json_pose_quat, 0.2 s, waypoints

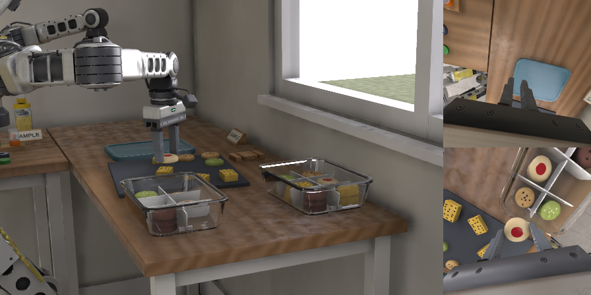R 365 -315 893, 0 0 -100, -85 -52 0, 52. L 420 272 982, 0 0 -100, 99 -15 0, 15. Base. Camera -290 -1747 1268, 48 85 -22, 87 -49 -3
{"right": {"position": [0.365, -0.315, 0.893], "rotation": [0.002, -0.872, 0.489, -0.001], "gripper": 0.052}, "left": {"position": [0.420, 0.272, 0.982], "rotation": [0.000, 0.757, 0.654, 0.002], "gripper": 0.015}, "base": [0.000, 0.000, 0.000]}

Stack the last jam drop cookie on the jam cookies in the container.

{"right": {"position": [0.360, -0.367, 0.894], "rotation": [0.002, -0.862, 0.507, 0.000], "gripper": 0.050}, "left": {"position": [0.421, 0.272, 0.982], "rotation": [0.002, 0.761, 0.649, 0.000]}}
